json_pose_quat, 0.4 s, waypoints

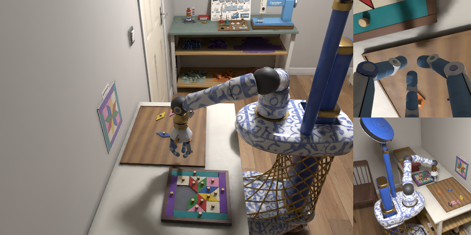R 477 252 867, 1 0 -100, 73 -69 0, 19, tips 0 -18 147, 15 8 146, -15 8 147. Base. Camera 377 1150 1717, 10 -80 -59, -99 -9 -5
{"arm": {"position": [0.477, 0.252, 0.867], "rotation": [0.001, 0.919, 0.395, 0.003], "gripper": 0.019, "thumb": [0.000, -0.018, 0.147], "index": [0.015, 0.008, 0.146], "middle": [-0.015, 0.008, 0.147]}, "base": [0.000, 0.000, 0.000]}

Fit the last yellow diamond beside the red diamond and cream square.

{"arm": {"position": [0.535, 0.120, 0.868], "rotation": [0.000, 0.962, 0.273, 0.002]}}
